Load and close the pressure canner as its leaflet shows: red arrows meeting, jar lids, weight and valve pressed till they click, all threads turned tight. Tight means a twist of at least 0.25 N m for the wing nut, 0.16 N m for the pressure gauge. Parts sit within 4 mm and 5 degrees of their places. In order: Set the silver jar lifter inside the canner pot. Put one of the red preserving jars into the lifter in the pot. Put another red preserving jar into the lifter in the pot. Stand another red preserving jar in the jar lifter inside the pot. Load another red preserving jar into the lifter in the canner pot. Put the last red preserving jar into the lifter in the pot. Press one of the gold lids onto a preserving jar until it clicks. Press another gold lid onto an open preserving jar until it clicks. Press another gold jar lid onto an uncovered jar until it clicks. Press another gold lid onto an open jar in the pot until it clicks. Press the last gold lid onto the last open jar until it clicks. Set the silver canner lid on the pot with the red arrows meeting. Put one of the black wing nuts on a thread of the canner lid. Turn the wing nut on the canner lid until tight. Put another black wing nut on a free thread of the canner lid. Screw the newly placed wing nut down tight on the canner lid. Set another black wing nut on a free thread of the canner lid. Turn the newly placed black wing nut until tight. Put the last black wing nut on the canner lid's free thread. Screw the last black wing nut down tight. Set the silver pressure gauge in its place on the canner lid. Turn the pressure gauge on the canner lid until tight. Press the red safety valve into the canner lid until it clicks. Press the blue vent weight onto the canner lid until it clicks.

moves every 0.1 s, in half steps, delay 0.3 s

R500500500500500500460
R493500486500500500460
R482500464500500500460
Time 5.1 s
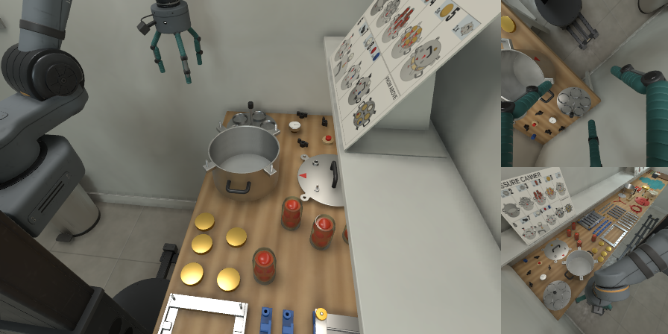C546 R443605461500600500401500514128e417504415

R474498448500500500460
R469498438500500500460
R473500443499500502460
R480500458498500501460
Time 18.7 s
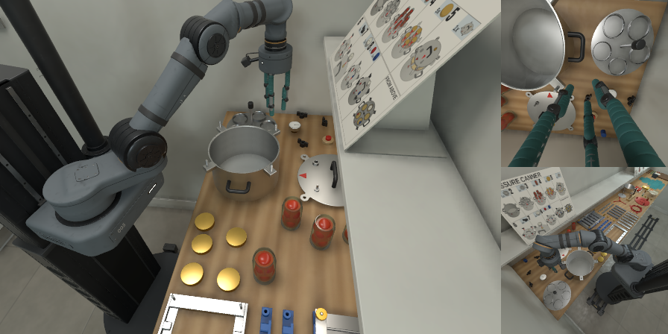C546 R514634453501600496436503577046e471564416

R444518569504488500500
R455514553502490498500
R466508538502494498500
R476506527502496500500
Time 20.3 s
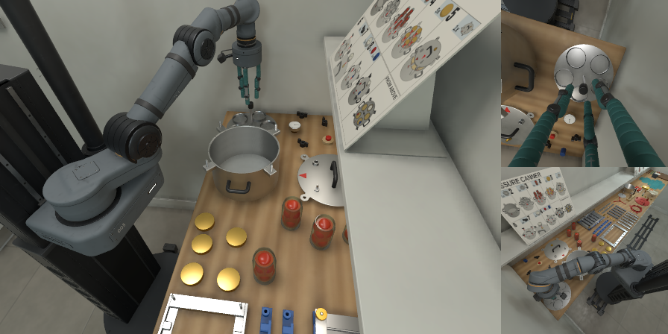C546 R495644483500600500424500565046e461575435

R500516500
R502508500
hold
hold
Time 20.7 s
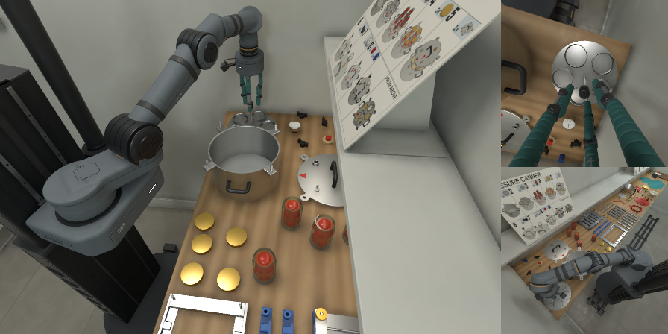C546 R495650483500600500424500564046e462576434

hold
R500502500500500500465
R500504500
hold
hold
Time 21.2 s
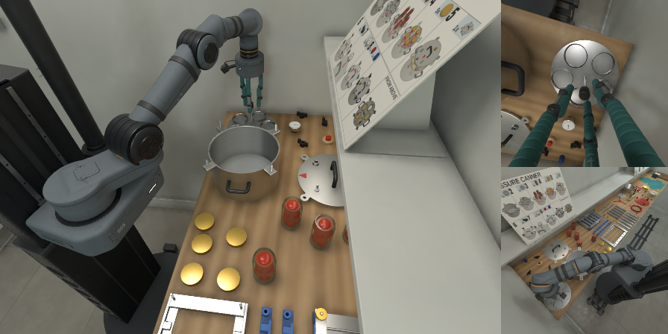C546 R495651483500600500424500565046e462576434

hold
R500500500
hold
hold
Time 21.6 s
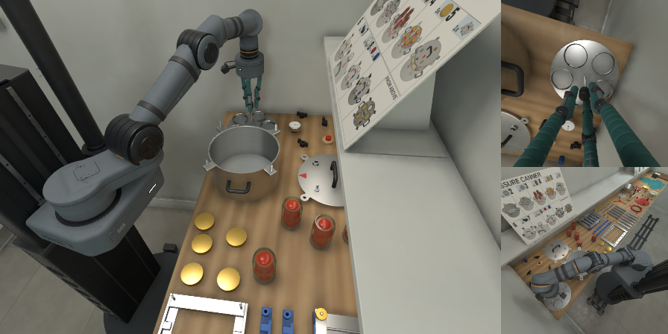C546 R495652483500600500424500564023e462576434

hold
R500476498
R496454496
R471456488500494500500
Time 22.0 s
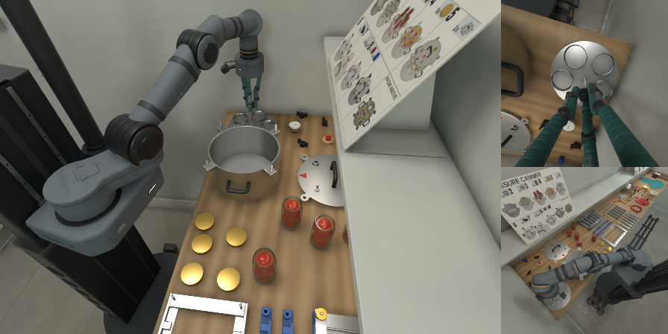C546 R495652483500600500424500565021e462576434

R443464482500488500500
R419452485500484502500
R408432490500484502500
R424408493500488502500
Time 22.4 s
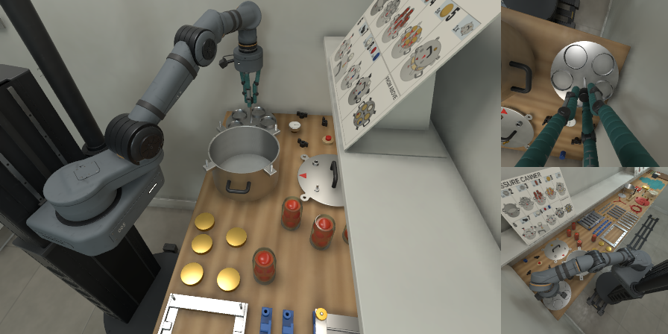C546 R493646482500600500422500563021e460571432

R455390487500492502500
R490388465500498500500
R514396441500502500500
R529408418500506502500
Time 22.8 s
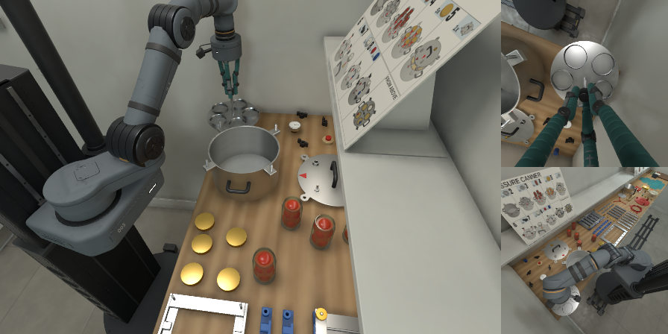C546 R475632479500600500416500554021e450557426

R536422404500508502500
R541446394500506500500
R541466386498506500500
R540486380498506502500
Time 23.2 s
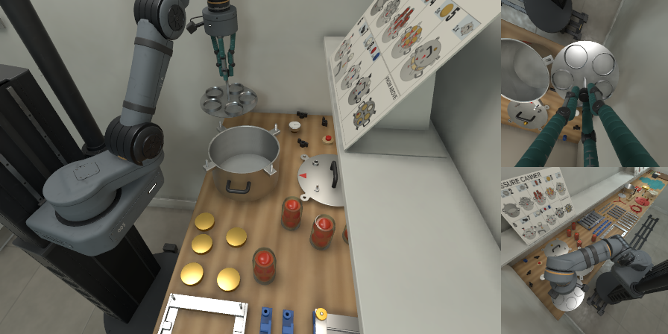C546 R476609467500600501416500554021e448549417

R538500378498506502500
R531508384498508500500
R525512397498510500500
R515520419498508500500
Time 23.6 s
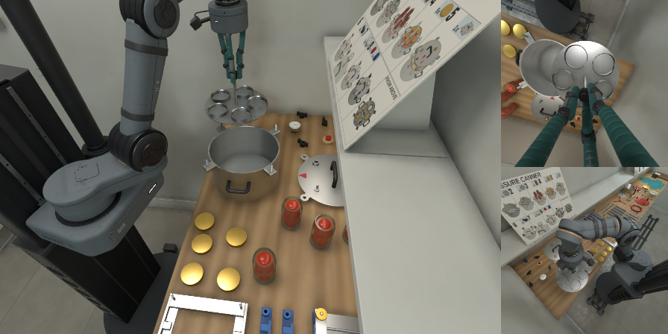C546 R485602443500600501418500558021e449541398

R510526440498506502500
R506528468
R503524492
R498514502500500500500
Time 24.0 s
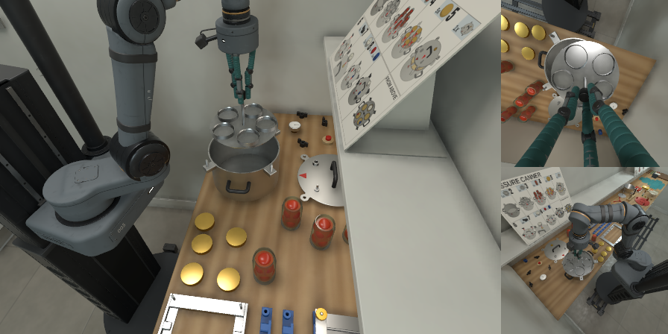C546 R491605421500600501422500563021e447537381

R498502502
hold
hold
hold
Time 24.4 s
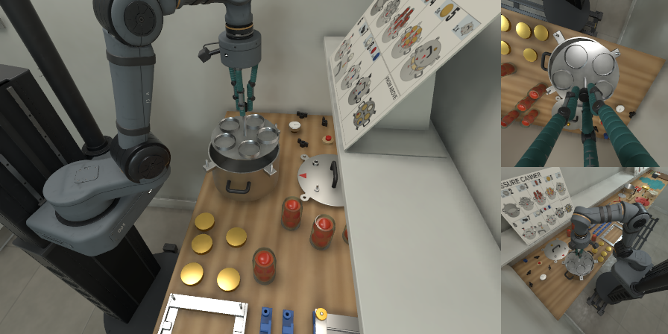C546 R491611417499600500423499564021e447537378

hold
R495508486498500500500
R492520473498502502500
R493528480
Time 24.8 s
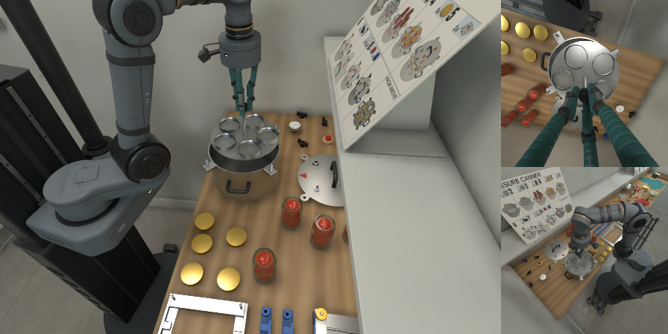C546 R491611417499600500423499564021e447537378

R497530492
R498530500
R500530500498500500500
R500540500
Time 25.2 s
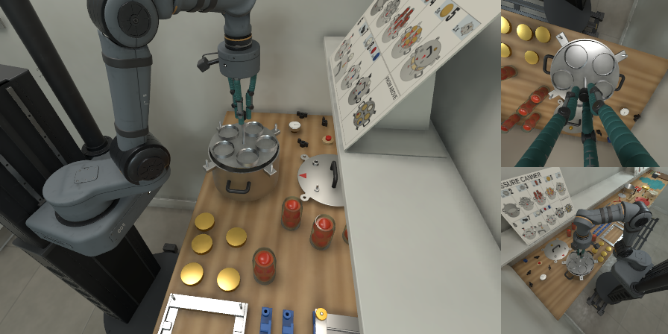C546 R490616413499600500423499564021e446536376

R498554500
R498570500
R500580498
R500574498
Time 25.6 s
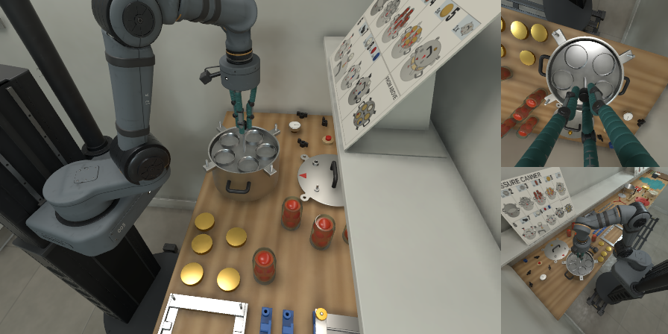C546 R490627413499600499423500564021e448537378

R498562498
R498546500
R498532500
R500514500
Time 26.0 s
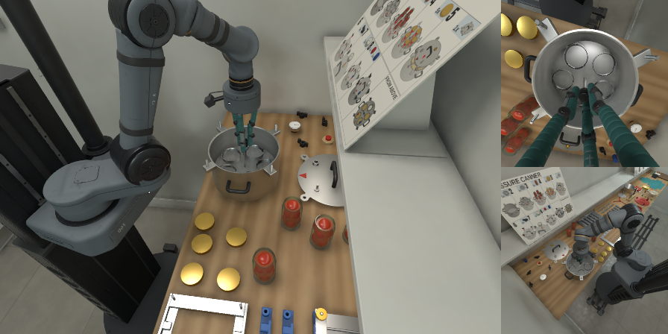C546 R490643413499600499423500564021e452538381

hold
hold
hold
hold
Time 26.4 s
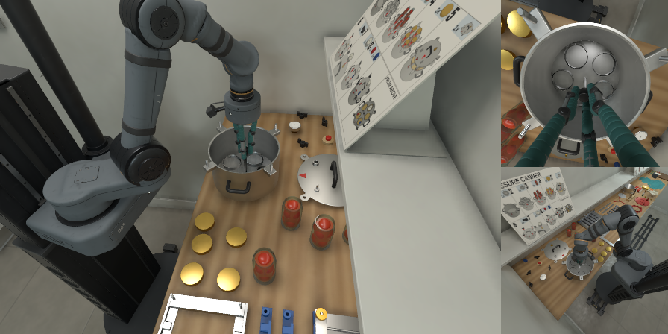C546 R490649413499600499423500564021e455540383

R498500500
R498504500
R498504500
R500504500
R500504500
R498506498
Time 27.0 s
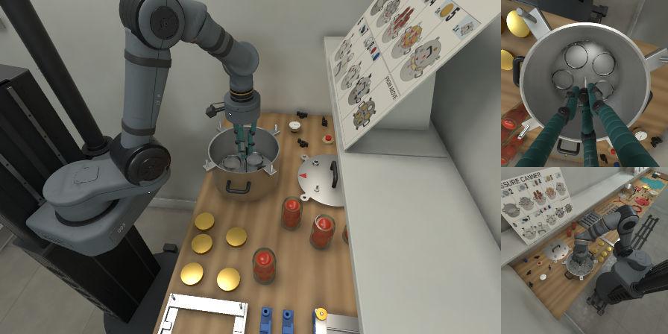C546 R490649413499600499423500564021e455540383

hold
hold
hold
R500504500500500502519
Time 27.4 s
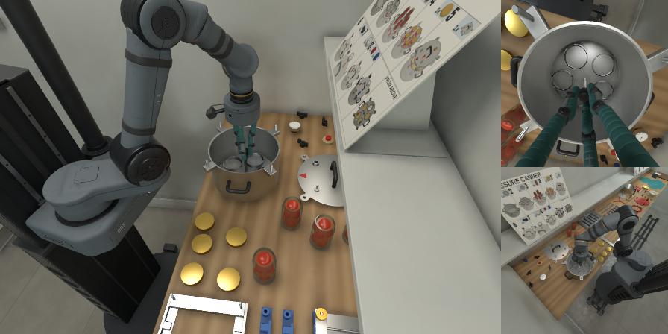C546 R490650413499600499423500564021e456540384

R500502500
R500500498
hold
hold
hold
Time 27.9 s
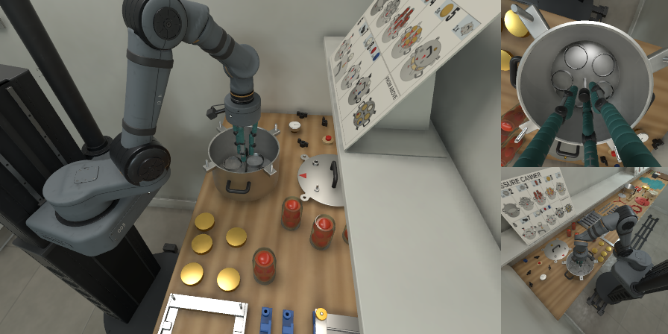C546 R490651413498600499423499564033e456541384

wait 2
R500474500500500500528
R502448500
R514434495502504496500
R537436488504508494500
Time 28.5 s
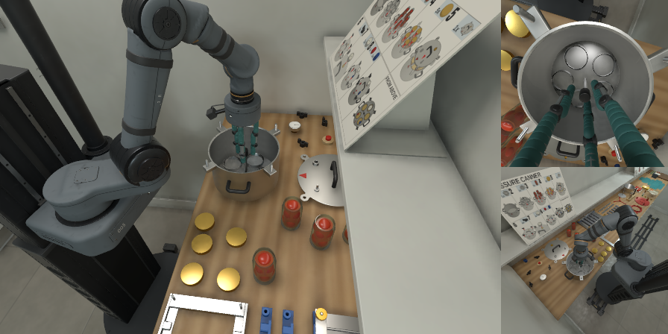C546 R490650413498600499423499564040e456541384

R575456479507514488500
R610482467509520485500
R619496453509522485500
R610500439509524489500
